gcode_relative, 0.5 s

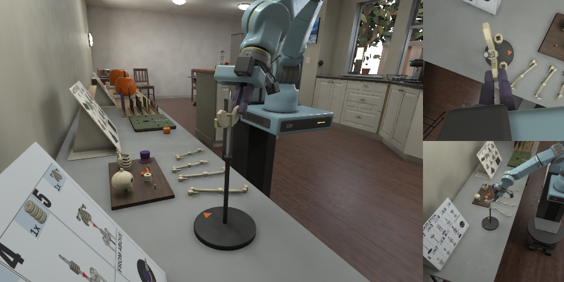R 508 -486 275, 24 -40 -88, -86 -50 -1, 8. Camera 931 -744 363, -86 40 -31, 41 91 2

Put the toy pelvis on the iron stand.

G91 G1 X-0.2 Y-0.3 Z-53.7 A0.0 B0.0 C0.0 S0.0
